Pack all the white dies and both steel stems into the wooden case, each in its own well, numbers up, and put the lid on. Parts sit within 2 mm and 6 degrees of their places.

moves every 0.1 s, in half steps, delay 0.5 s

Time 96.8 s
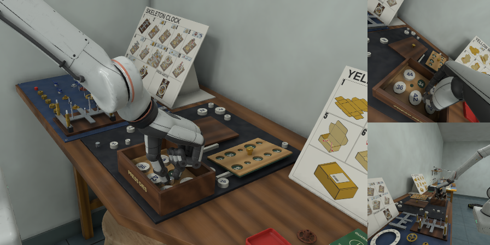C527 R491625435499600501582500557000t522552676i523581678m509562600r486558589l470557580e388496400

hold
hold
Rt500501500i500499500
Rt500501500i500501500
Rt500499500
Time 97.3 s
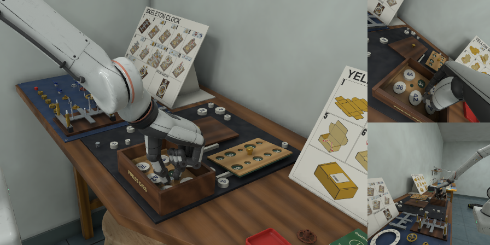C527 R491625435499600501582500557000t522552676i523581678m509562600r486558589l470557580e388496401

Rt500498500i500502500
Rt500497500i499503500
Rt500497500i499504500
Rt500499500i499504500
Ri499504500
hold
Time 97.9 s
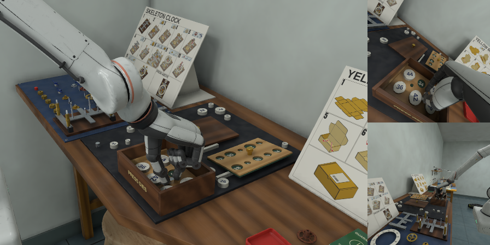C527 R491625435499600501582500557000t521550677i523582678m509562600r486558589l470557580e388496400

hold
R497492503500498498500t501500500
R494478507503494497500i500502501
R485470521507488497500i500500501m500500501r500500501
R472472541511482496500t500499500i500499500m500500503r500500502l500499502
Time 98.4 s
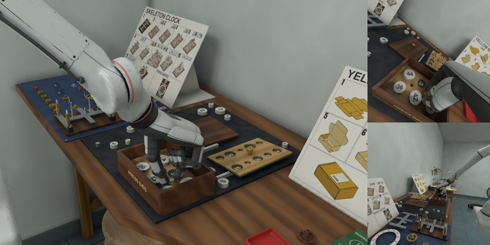C527 R491625435499600501582500557004t521548677i522585678m509562600r486558589l470557580e388496401

R465480556513476495500r500500503
R464486562513474495500m499500503r500500503l500500502
R467492556513476495500m499500503r500500503l501500502
R472496545513480497500r500499502
R480500533510486500500
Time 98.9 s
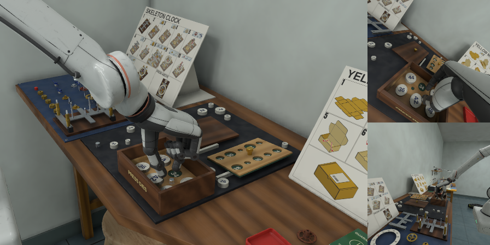C527 R489620439501600504578496563005t522548677i522587679m509562600r486558589l470557580e385496400

R490502518506494501500l500500501
R494502509504498501500
R497502503502498500500
hold
hold
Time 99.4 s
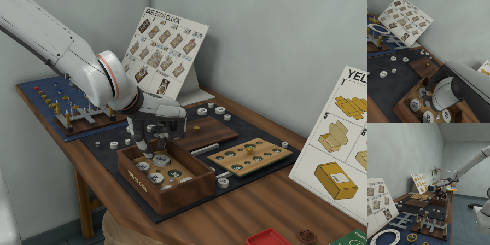C527 R481618454505599515563485577005t522547677i522586678m509561605r486557593l470556584e381496400

Rm500500501
hold
hold
R502508500
R503518503
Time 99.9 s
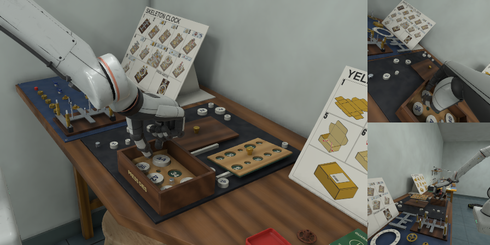C527 R480618456504598517561484578005t522547677i522586678m509562605r486557594l470556585e383496400

R503518503
R502514500
hold
R498502498
R500502500
R502502500
R502502500
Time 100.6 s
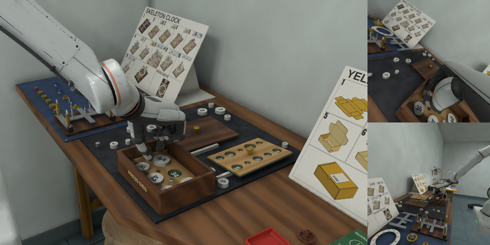C527 R480621457503598517561484578005t522547677i522586678m509561606r486557594l470556585e386496401

R502500500
R504500501
R503500503
hold
hold
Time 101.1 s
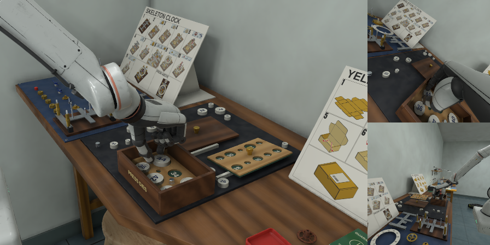C527 R481623457504598517561484578005t522547677i522586678m509561606r486557594l470556585e387496401

R497496497
R495492495
R493484494
R493480494
R495480497
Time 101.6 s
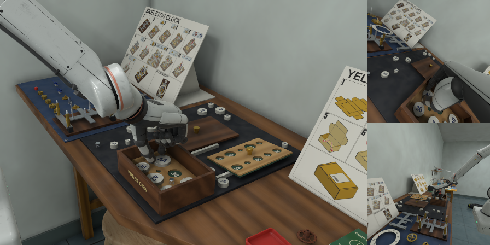C527 R482623457504598517561484578005t522547677i522586678m509561606r486557594l470556585e389496401

R498486498
R500492500
hold
hold
hold
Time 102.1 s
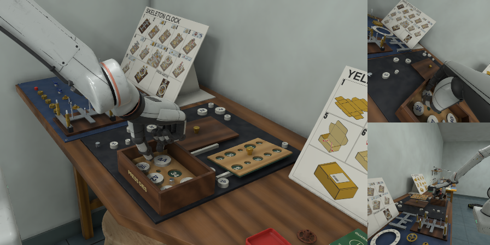C527 R481621457504598517561484578005t522547677i522586678m509561606r486557594l470556585e385496401

hold
R498480502500496500500t500498500i500501500
R491462504498488500500
R472460516496478501500
R452468530493470503500
R442484538492466500500
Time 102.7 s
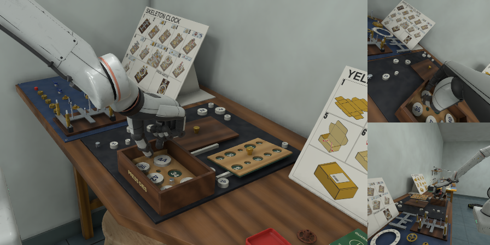C527 R480618456504598517561484578005t522547677i522586678m509561606r486557594l470556585e383496400

R438500540494464501500
R440514538494464501500
R440518538494462501500
R442520538494464501500
R440520538494464501500
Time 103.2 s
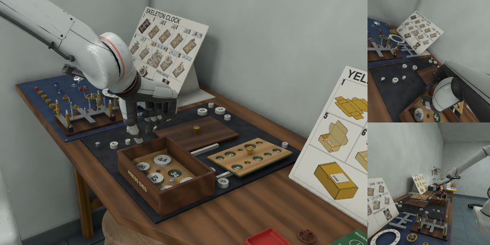C527 R473610461501599514546487588007t521545677i522586678m509562606r486557594l470556585e378496399

R438522540494464501500
R438524540496464499500
R445522535496470499500
R453518528498476500500
R467514519500484500500
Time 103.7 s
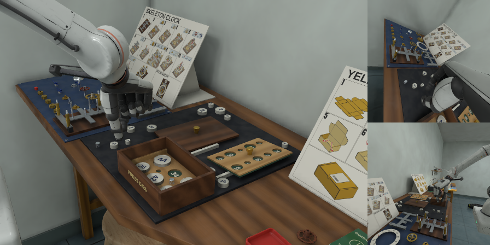C527 R457614472499600506513494599007t522545677i522586678m509562606r486557594l470556585e379496399

R481510510500492500500
R493504505
hold
hold
hold
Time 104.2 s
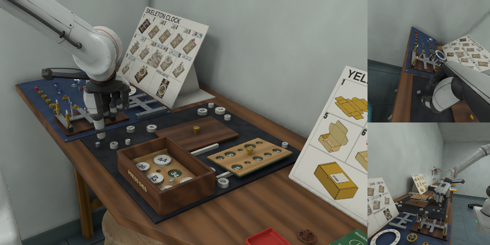C527 R442620481500600500485499599007t522545677i522586678m509562606r486557594l470556585e382496401

hold
R493518496500498500500
R486534497
R488534497
R495524497
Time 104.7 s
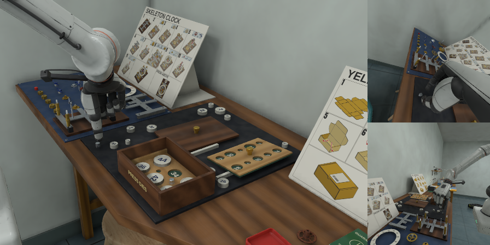C527 R441621482500600500483500599007t522545677i522586678m509562606r486557594l470556585e383496402

R498514498
R500508498
R500506498
R500504498
R500504498
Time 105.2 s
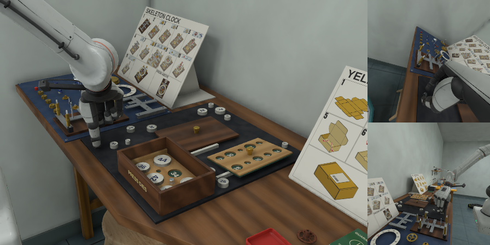C527 R439627482500600500482500598007t522545677i522586678m509562606r486557594l470556585e386496404

Ri499502500
Rt500501500
hold
Rt500503500i500499500
R500500500m500500499
R500496500m500500497r500501498l501500498
Rt500503499i500498500m500500496r500501497l501500497
R500496498t500502499m500500496r500501496l500501497
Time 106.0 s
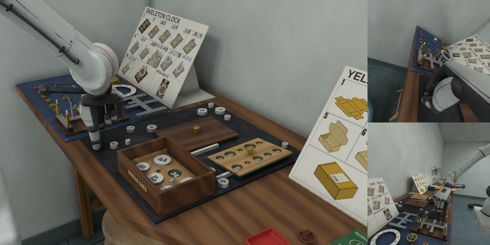C527 R439629482500600500483500598007t521546677i522586678m509562606r486557594l470556585e387496405

Ri500499500m500500497l500501498
Rt499503500i500497500m500500503r500499503l500499503
Ri500497501r500499504
Rt500502501i501496501
Rt500499501i500499500
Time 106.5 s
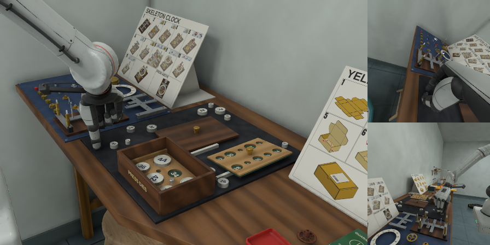C527 R439628482500600500483500598003t522549676i522584678m509562603r486558591l470556582e387497405

Rt500501500i500498499m500500499r500501499l500501499
Rm500500497r500501497l500501497
Rt501505499i501496499m500500496r500501496
Rl501500497
Rm500500498r500500498
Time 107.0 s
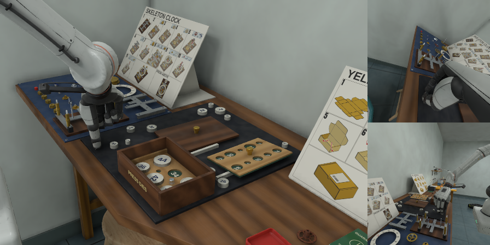C527 R439628482500600500483500598000t521551677i523581679m509562605r486557594l470555585e387496405

hold
R500496498m500500499
R500482498
R505466495
R520450482500494500500
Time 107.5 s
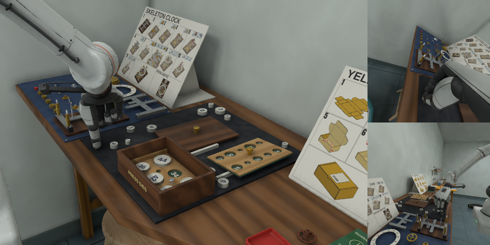C527 R439628482500600500483500598000t521551677i523580678m509562601r486558590l470556581e387496405

R540442468500486500500
R559448454500482502500
R569460446500478502500
R575470441498476502500
R577478439498474502500
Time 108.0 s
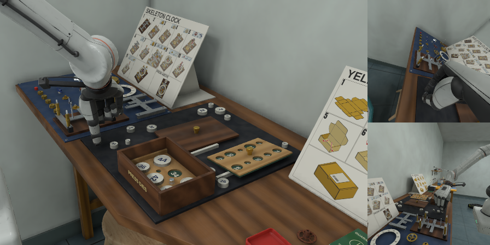C527 R440623481500600501482499598000t521551677i523580678m509562600r486558589l470556581e384496403

R579482438498474502500
R579486438496474501500
R577494439496474499500
R577504441498474500500
R571526446498476502500
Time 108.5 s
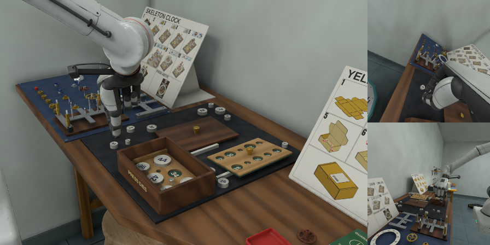C527 R454612469500600502466498594000t521551677i523580678m509562600r486558589l470556581e389497403

R557546455498480502500
R535554471496488499500
R513550488
R501536496498498498500
R498522498
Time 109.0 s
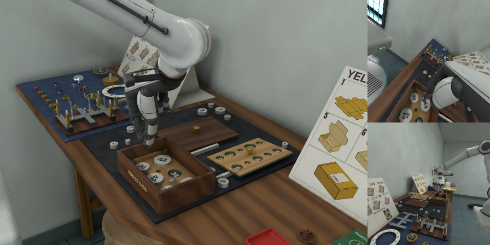C527 R475609453500600502444498583000t521551677i523580678m509562600r486558589l470556581e408501406

hold
R498502500
hold
hold
hold
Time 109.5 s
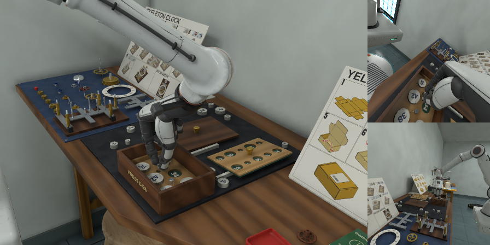C527 R484622446499600501436499577000t521551677i523580678m509562600r486558589l470556581e422507407

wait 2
R496500499
R494502501
R493504503
hold
R500502500
R500502500
hold
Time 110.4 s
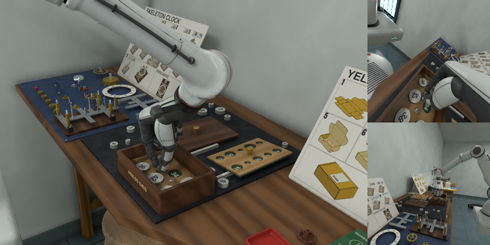C527 R484623446500600501436499577000t521551677i523580678m509562600r486558589l470556581e422507407

R498500500
hold
hold
hold
hold
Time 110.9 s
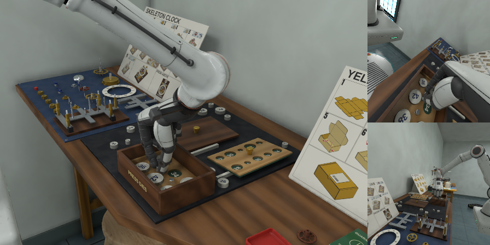C527 R483624447500600501436499577000t521551677i523580678m509562600r486558589l470556581e422507408

hold
Rt500502500i500498500
Rt500499500i500499500
Ri500501500
Rt500498500i500502500
Rt500498500i500504500
Rt500497500i499504500
Rt500497500i499504500m500500502r500500502l500500502
Rm500500503r500500503
Rm500500503l500500503
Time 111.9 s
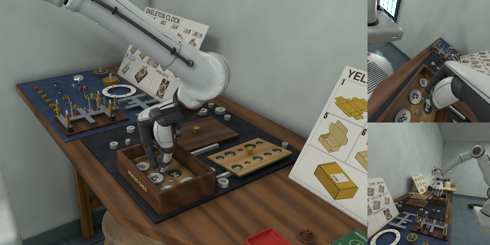C527 R483624447500600501436499577000t521551677i523580679m509562600r486558589l470556581e422507408

Rm500500503r500500502
hold
hold
R498490500
R500474500
